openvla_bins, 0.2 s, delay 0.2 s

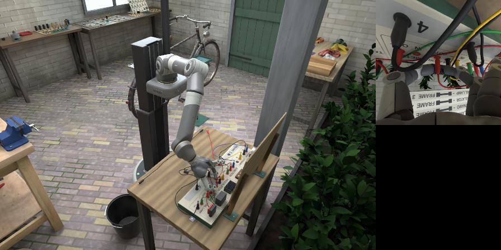R 145 297 1253, 62 69 37, 25 -62 74, 21, tips 0 -22 158, 30 124 158, 0 22 160, -30 125 157. Base. Camera 1039, 1 -81 -59

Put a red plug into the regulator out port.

128 128 128 130 106 144 36 128 128 128 128 128 128 128 127 128 128 128 128 128 128 128
